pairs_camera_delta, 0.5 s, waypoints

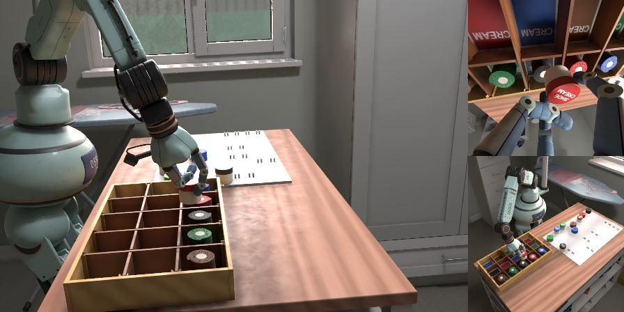R -87 73 960, 32 81 48, 41 -58 71, 45, tips 0 28 102, 48 29 147, -7 2 146. Base. Camera 475, -4 -95 -30

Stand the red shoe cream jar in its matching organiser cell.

position x=-49 y=+37 z=-93 rotation rx=-0.1 ry=+0.1 rz=+0.1 grip=-15 thumb thumb_x=+0 thumb_y=+0 thumb_z=+0 index index_x=-13 index_y=-7 index_z=-1 middle middle_x=+12 middle_y=+4 middle_z=-4
